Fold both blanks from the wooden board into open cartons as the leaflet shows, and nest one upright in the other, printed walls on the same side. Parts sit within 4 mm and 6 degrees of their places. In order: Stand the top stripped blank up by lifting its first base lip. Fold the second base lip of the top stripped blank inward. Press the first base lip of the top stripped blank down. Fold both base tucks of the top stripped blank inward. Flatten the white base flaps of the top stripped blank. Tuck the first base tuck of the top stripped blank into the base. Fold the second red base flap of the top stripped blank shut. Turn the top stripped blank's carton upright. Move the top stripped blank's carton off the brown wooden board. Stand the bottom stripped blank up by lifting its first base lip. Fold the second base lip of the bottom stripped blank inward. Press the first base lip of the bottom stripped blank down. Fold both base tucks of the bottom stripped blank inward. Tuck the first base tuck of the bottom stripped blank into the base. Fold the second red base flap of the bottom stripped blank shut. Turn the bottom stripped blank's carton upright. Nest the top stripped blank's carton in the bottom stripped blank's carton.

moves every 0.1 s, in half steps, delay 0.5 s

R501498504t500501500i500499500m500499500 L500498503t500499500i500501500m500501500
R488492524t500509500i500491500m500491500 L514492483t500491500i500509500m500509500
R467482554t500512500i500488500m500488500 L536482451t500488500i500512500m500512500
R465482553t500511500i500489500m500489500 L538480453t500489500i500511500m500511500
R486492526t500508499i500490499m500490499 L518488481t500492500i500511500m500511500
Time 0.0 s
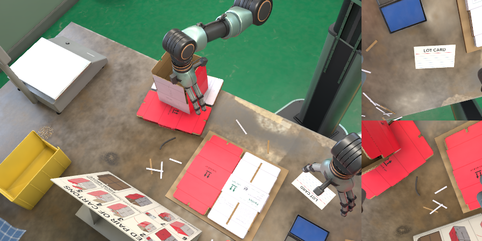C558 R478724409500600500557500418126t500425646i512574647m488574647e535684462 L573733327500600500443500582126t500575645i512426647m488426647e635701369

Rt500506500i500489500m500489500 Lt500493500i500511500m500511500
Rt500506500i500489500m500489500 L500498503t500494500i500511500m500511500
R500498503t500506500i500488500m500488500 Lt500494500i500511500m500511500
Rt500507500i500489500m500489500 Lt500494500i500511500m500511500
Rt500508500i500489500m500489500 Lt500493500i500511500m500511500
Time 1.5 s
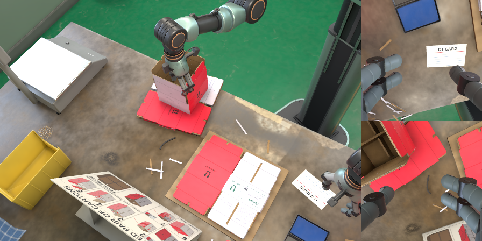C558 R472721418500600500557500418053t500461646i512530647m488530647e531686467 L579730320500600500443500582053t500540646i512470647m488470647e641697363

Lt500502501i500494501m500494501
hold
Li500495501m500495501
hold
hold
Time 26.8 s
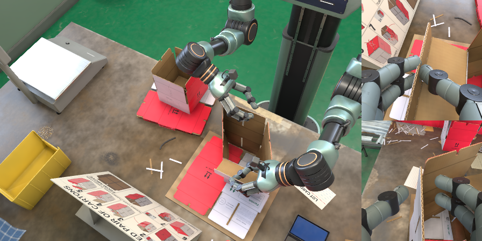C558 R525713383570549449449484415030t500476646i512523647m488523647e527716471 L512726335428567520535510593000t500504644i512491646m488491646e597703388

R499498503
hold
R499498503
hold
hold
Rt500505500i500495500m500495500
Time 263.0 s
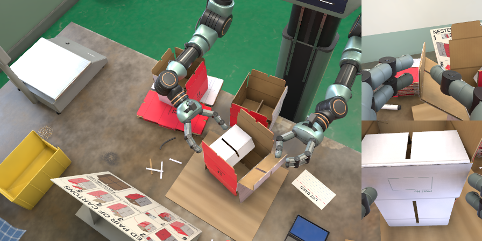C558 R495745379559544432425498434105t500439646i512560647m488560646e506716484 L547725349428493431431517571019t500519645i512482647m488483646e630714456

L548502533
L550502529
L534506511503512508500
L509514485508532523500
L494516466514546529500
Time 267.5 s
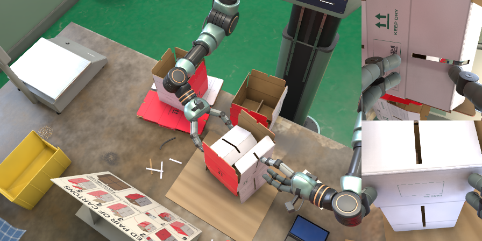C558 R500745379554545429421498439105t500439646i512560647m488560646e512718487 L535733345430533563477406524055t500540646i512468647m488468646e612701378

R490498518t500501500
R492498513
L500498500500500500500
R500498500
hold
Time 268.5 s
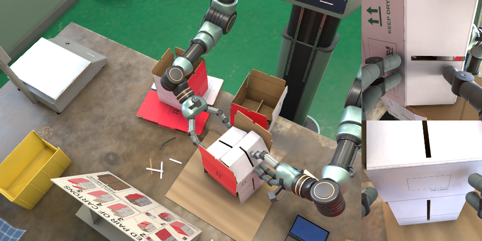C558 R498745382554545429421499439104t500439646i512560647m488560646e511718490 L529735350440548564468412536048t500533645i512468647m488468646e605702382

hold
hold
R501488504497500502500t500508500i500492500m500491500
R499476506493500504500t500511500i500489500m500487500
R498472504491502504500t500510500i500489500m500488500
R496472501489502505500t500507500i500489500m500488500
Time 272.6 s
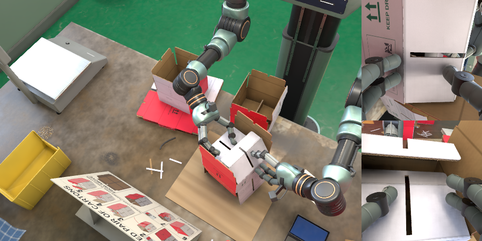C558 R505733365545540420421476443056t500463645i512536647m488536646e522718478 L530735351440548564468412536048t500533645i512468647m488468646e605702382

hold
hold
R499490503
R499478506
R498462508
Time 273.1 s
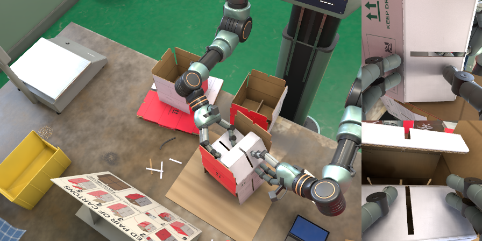C558 R505736364544543421421476443056t500463645i512536647m488536646e523718477 L530735351440548564468412536048t500533645i512468647m488468646e605702382

R499450510496498498500
R499446510493498497500
R498446508492498496500
R503450501486496490500
R511458491482494488500
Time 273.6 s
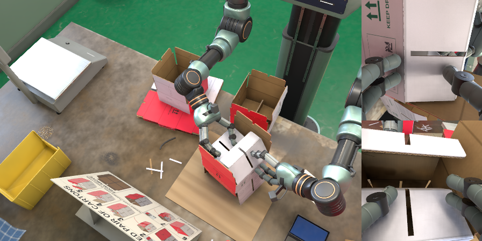C558 R505733365544543421421476443056t500463645i512536647m488536646e523718477 L530735351440548564468412536048t500533645i512468647m488468646e605702382

R525478479483494489500
R532496472487496492500
R524500482494498494500
hold
hold
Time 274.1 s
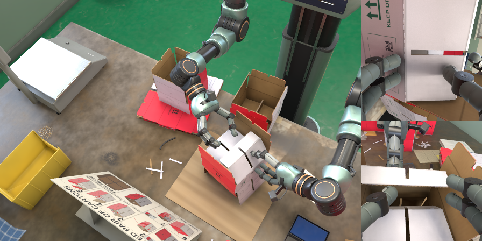C558 R505719366548534419421476443056t500463645i512536647m488536646e521718478 L530735351440548564468412536048t500533645i512468647m488468646e605702382

hold
hold
hold
R499512503499500498500 L501498504503498501500
R498524504 L501496509504494499500
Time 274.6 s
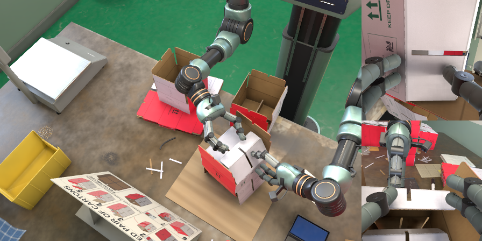C558 R511718361552525418421476443056t500463645i512536647m488536646e524717474 L530735351440548564468412536048t500533645i512468647m488468646e605702382

R498524504502500499500
R499516506
R501514502502500503500 L499498503
R502514499505500504500 L499498503499500498500
R503514498505502504500
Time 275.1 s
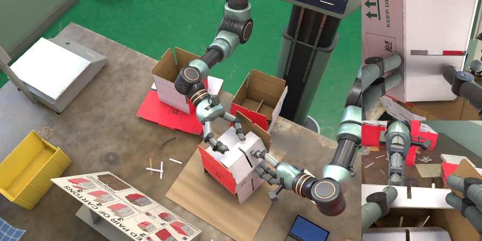C558 R510720361552524418421476443056t500463645i512536647m488536646e523717475 L530735351439547564468412535048t500533645i512468647m488468646e605702382

R506514498505502504500 L499498503499500498500
R508512497504502502500 L501498504497500499500
R507510496504502502500 L501498504497500499500
R505504497502500503500 L499500503499500498500
L499498503
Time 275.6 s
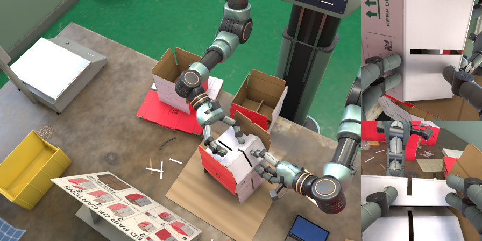C558 R510725361551528419422477442056t500463645i512536647m488536646e523717475 L530734352439548563466412534048t500533645i512468647m488468646e606703383

R501498502
hold
hold
R501502504501500502500t500499501 L502498503495500496500
R502508506 L502500506490498492500
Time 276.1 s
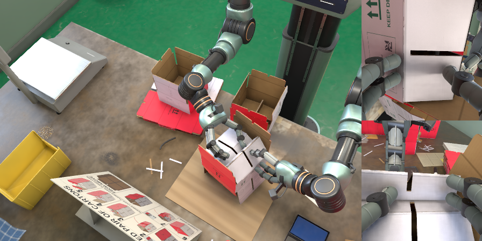C558 R511728360550531419422477442056t500463645i512536647m488536646e526717474 L529735352440549563465413535048t500533645i512468647m488468646e606703384

R500512507501500502500 L501502509486498490500
R497512507502500503500 L498502508486500490500
R496512505 L496500508488500489500
R496512505t500500499 L496500505490500488500
R498510504 L496502505491500489500
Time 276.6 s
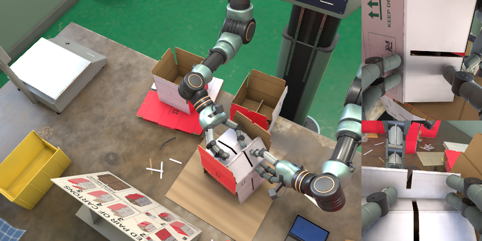C558 R511729360550532419422476442056t500463646i512536647m488536646e526717474 L530735352440552561464415537048t500533645i512468647m488468646e606704384

R498506504501500502500 L498500504489500490500
R499502506 L499500506490500492500
R501502504 L499502506492500491500
R501502504 L499502506492500491500
R498502504 L499502506493500493500
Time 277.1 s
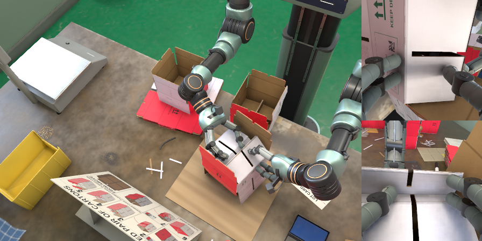C558 R510732361549534420422476442056t500463646i512536647m488536646e525717475 L529736353446565554455424546048t500533645i512468647m488468646e604705388

L499502506495500496500
L499500503t500499500
Rt500500501
hold
hold
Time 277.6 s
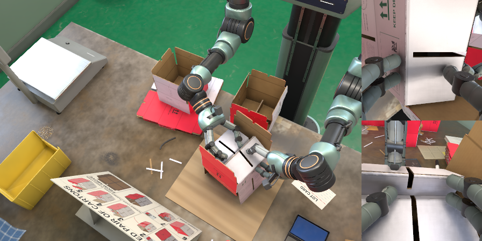C558 R510734362549535420422476442056t500463645i512536647m488536646e525717475 L528737354452573548449432552048t500534645i512468647m488468646e601706391

R502498503 L502500503498498497500
Rt500499500 L503502505493498493500t500499501
R502500503498498501500 L502504506490498492500
R501500504 L500504507491500494500
R499502506 L499506506494500494500
L501508504496500493500t500499500
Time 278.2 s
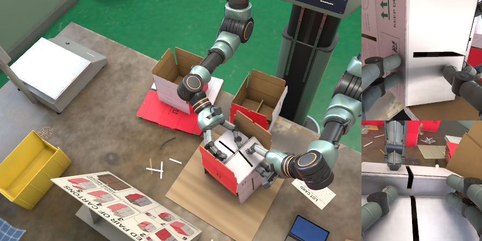C558 R510734362549535420423476442056t500463646i512536647m488536646e524717475 L528737354453575547448433553048t500533645i512468647m488468646e600706392

R498502504 L501508504497500495500
R496500505 L499508503496500498500
R499500506t500501500 L499506503496500498500t500499499
R501500504
hold
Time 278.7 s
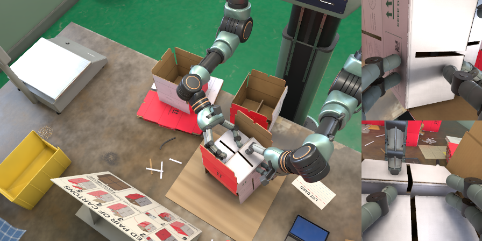C558 R509735363550534421423475441056t500462646i512536647m488536646e524717476 L528739354457580541443440557048t500533646i512468647m488468646e598707395

Lt500501500
hold
hold
hold
L500498500
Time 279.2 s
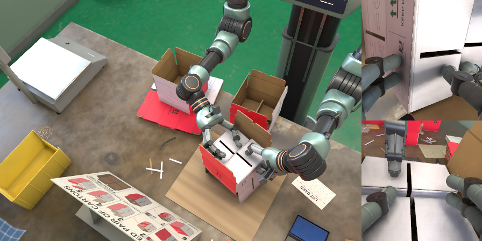C558 R509735363550534420423475441056t500463646i512536647m488536646e523718477 L528740354459582539442443558048t500533646i512468647m488468646e597707396

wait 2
R491498508512506507500 L501500502499502498500
R482500512523510513500 L499504503499504496500
R487504509520508513500 L498504504
R497506502513502508500 L501506504498502497500
R503508501509500506500 L502508503
R503506501509500506500 L499510503497500499500
R503506501510500508500 L501512502
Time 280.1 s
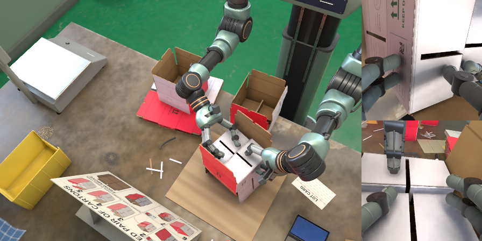C558 R507735364546541421422476442056t500463646i512536647m488536646e524718477 L528741354460583539442444559048t500533646i512468647m488468646e597707396

R501508502508498509500 L502512503500500500500
R501508502 L503510501504500502500
R501506502501500502500 L503508501
R501504502 L501506502502500503500
R499502503 L501504502
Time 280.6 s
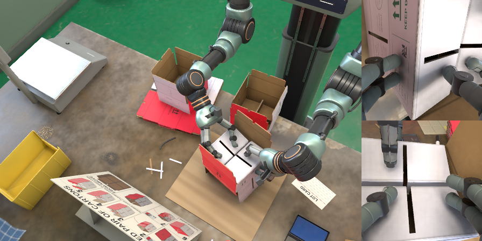C558 R506738365541553426423477441056t500463646i512536647m488536646e525717475 L528743354462584539442446561048t500533646i512468647m488468646e595706396

hold
hold
R501494502 L499494503499500498500
R503490501 L499488503496500498500
R503488501498500497500 L499486503496500498500
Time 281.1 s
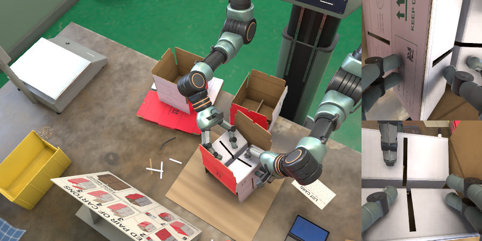C558 R506740365540557428424476439056t500463646i512536647m488536646e526717473 L528746354461583541443444559048t500533646i512468647m488468646e596707396

R501488502495500496500 L501486504498500497500
R499490503492500496500 L499486503
R501490504491502494500 L501490502
hold
hold
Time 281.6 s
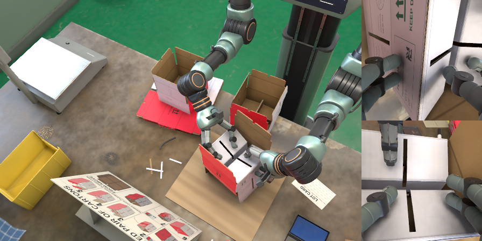C558 R506739365540557428424476440056t500463646i512536647m488536646e526717473 L528745354462584539442445560048t500533646i512468647m488468646e596707396

hold
hold
hold
R494478509t500509500i500491500m500492500 L508478495
R489462517499498498500t500512500i500488500m500488500 L513460487499502503500
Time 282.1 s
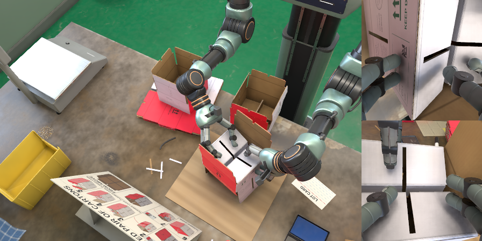C558 R506737365541551425422476442056t500463646i512536647m488536646e525717475 L528743355463584539441446561048t500533646i512468647m488468646e595706396

R492464524498494494500t500512500i500488500m500488500 L511464483498518516500
R494474528498490487500t500505499i500496499m500497500 L505476482495536529500
R491478527497488485500t500516495i500488497m500489497 L497480481495542537500
R488478525497488485500t500504499i500497500m500498500 L491480479495542539500
R487478523496488483500t500512497i500491498m500491498 L487478477492540543500
R488476522496486483500t500494502i500503501m500502501 L484474475492536546500
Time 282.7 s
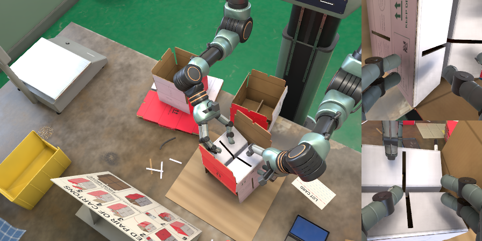C558 R504732367543550425423477441039t500472646i512527647m488528647e524717476 L529738352462583540444445562048t500533646i512468647m488468646e596706394

R493474526496486483500m500502501 L481468474490534547500
R499472527496486483500 L479464471489530548500
R505472530495486484500 L477460469488524551500
R511472531495486484500 L477458465485522553500
R520476535496486483500 L477458465483518554500
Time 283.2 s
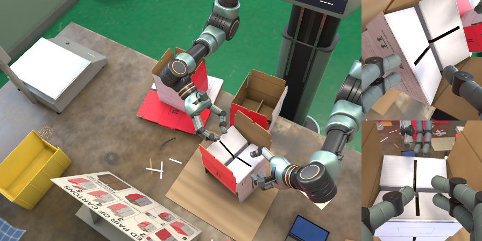C558 R501726374557541429427486433017t500485643i512517645m488519645e512717481 L527732346451570552494438578048t500533646i512468647m488468646e599701384

R525478538496486483500 L476458468482514553500
R529478541493486483500 L478460474480508554500
R528482539495488484500 L480464480480504549500
R520490527496492491500 L490478488488502532500
hold
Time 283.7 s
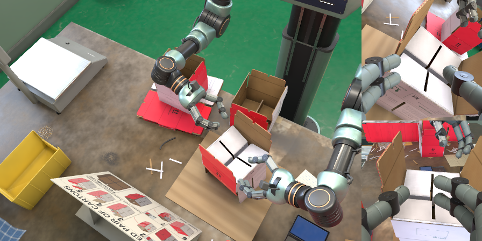C558 R503719382571529436435494424028t500477645i512522646m488522646e504716484 L520722337437550560541456580048t500533646i512468647m488468646e597691373

R501498502 L502498503498498501500
hold
L502498503500500500500
hold
hold
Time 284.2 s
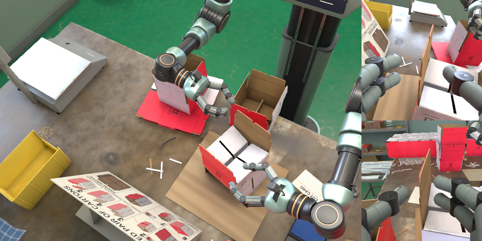C558 R509715390580518443442498418028t500477645i512522646m488522646e505716490 L515714331425530558557487581048t500533646i512468647m488468646e596682367

hold
hold
L503498505
hold
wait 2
R518502491502500499500 L488502515498500501500t500492500i500505500m500508500
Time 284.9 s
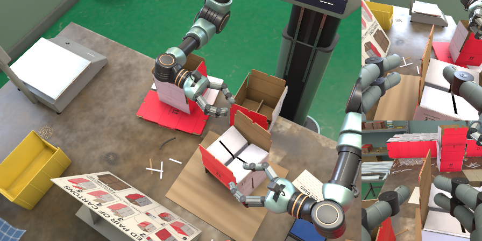C558 R509715390580517443442498418028t500477645i512522646m488522646e504716490 L514714331424530558557488581048t500533646i512468647m488468646e596683367

R533504478 L474508526t500490500m500510500
R540506474 L470512531498500501500t500495500i500505500m500505500
R537506476503500501500 L474510529497500502500t500496500i500505500m500505500
R523502487 L486504519i500505500
Lt500493498i500504499m500505499
Lt500499500i500503500m500501500
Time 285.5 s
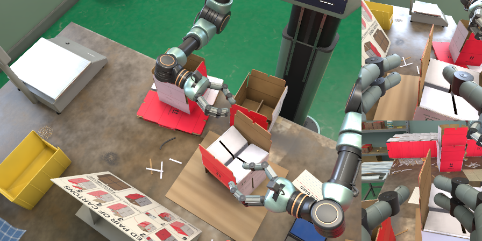C558 R510715389580517443442499418028t500477645i512522646m488522646e506717489 L513714332424531558557488581046t500532646i512469647m488469646e596684368

Li500501500
hold
hold
L503498501
hold
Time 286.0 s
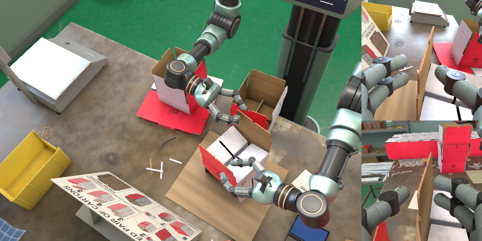C558 R517716384580518443442500418028t500477645i512522646m488522646e513718483 L508717337424531557557490581028t500523645i512477647m488478646e593687372

hold
hold
Rt500504500i500496500m500495500 Lt500495500i500505500m500504500
hold
Rt500504500i500496500 Lt500495500i500505500m500504500
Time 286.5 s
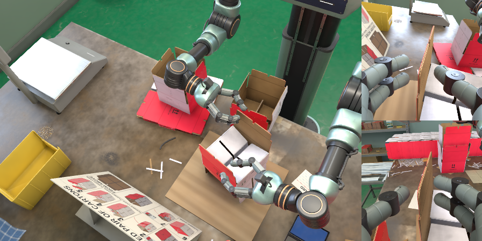C558 R517716384580518443442500418028t500477645i512522646m488522646e513718483 L508717337424531557557490581028t500523645i512478647m488478646e593687372

Rt500504500i500496500m500495500 Lt500495500i500505500m500504500
Rt500504500i500496500m500495500 Lt500495500i500505500m500504500
Rt500504500i500496500m500495500 Lt500495500i500505500m500504500
Rt500504500i500496500m500495500 Lt500495500i500505500m500504500
Rt500504500i500496500m500495500 Lt500495500i500505500m500504500
Rt500504500i500496500m500495500 Lt500495500i500505500m500504500
Rt500504500i500496500m500495500 Lt500495500i500505500m500504500
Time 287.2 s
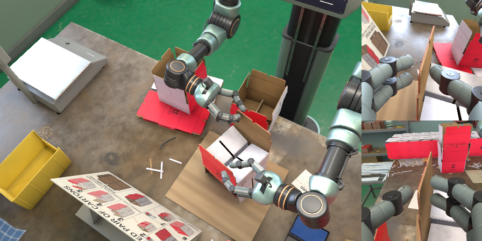C558 R517716384580518443442500418018t500482645i512517646m488517646e513718483 L508717337424531557557490581017t500517645i512483647m488483646e593687371

Rt500504500i500496500m500495500 Lt500496500i500505500m500505500
Rt500504500i500496500m500499500 Lt500500499i500501500m500505500
Rt500499500i500495500 Lt500498499i500502499m500501500
Rt500501499i500499500m500497499 Lt500485493i500511495m500509496
Rt500513494i500491496m500488495 Lt500473485i500520490m500517491
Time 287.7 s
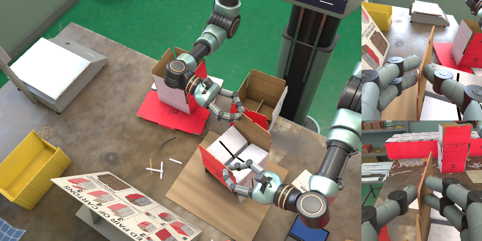C558 R517716384580518443442500418006t500488645i512512646m488509647e513718483 L508717337424531557557490581003t500510646i512491647m488488646e593687371

Rt500526485i500483490m500479489 Lt500467478i500526485m500524486
Rt500532479i500477486m500474485 Lt500469478i500527484
Lt500470479m500525486
hold
hold
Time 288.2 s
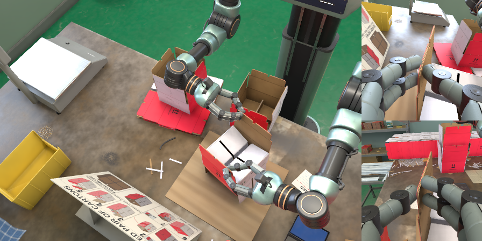C558 R517716384580518443442500418002t500489646i512507647m488507647e513718483 L508717337424531557557490581000t500508646i512493647m488492647e593687371

R499492503515498486500 L507490507482500519500
R494486502527498472500 L515482512464498536500
R491488504532498469500 L522488515456496539500
R489494505535496470500 L524494515451496539500
R486500504537494473500 L523500516449496536500
R484502505540492476500 L523502516449494531500
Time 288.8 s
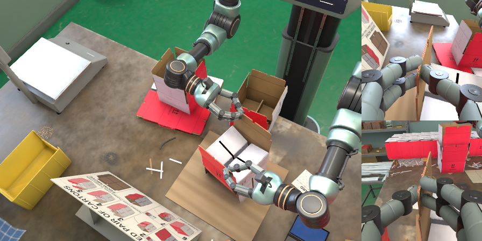C558 R517716384580518443442500419000t500492645i512506645m488505646e513718484 L508717337424531557557490581000t500505645i512493647m488492646e593687371

R484504505541494478500 L523506516448494530500
R488504503541494478500 L519508514449494528500
R492508503542494480500 L514510515448494530500
R494512502542496480500 L510514512448496530500
R497516499544498476500t500529481i500478488m500473484 L508522509448498530500
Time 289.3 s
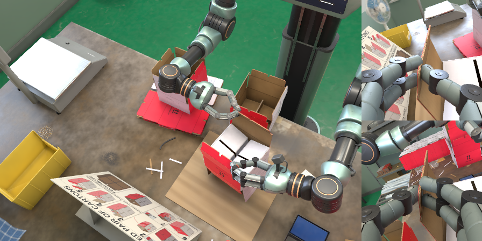C558 R514715385586512450450539423000t500492644i512506645m488506646e508716480 L512715340413524543549542576000t500505645i512493647m488492646e604702383

R498520497545500473500 L504524507448500530500
R498518497545500473500 L503522505448500530500
R498514497546500472500 L503518505449500531500
R499512498546500472500 L501514504447500532500
R500510500546500472500 L499514503446500531500
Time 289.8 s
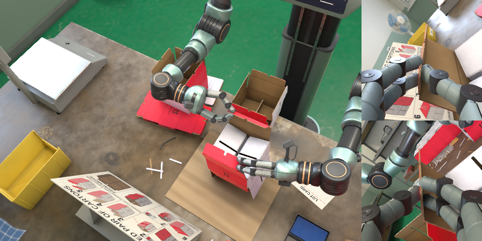C558 R511717385591511459466575444000t500493644i512506645m488506647e503714474 L517717343405516528528584546000t500505645i512493647m488493646e614711395

R500510500545500473500 L499514503448500530500
R500510500545500473500 L498514501449500531500
R501510502545500473500 L497512499449500531500
R502508503541500475500 L498512497453500526500
R501506504526500485500 L497508499469500515500
